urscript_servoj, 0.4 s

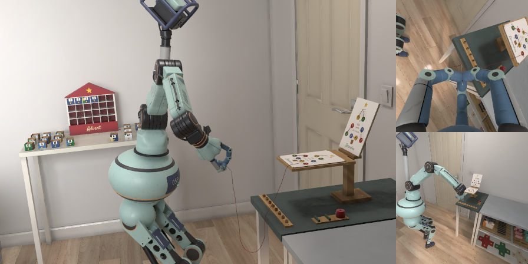R joints 56 41 74 45 85 -50, 413 -353 992, 35 58 -73, 91 -40 11, 0, tips 0 -6 131, 6 3 132, -6 3 132. Torso joints 248. Base. Camera 901 -1901 1517, -34 91 -24, 94 34 -7
servoj([0.9747, 0.7196, 1.2969, 0.7925, 1.4825, -0.8800])
rq_move(255)
set_thumb([0.000, -0.006, 0.131])
set_index([0.006, 0.003, 0.132])
set_middle([-0.006, 0.003, 0.132])
set_torso([0.248])
set_base([0.000, 0.000, 0.0000])

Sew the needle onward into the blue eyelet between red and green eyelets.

servoj([0.8584, 0.6820, 1.2936, 0.5828, 1.3888, -0.3785])
set_thumb([0.000, -0.001, 0.128])
set_index([-0.004, -0.003, 0.123])
set_middle([0.003, 0.000, 0.126])
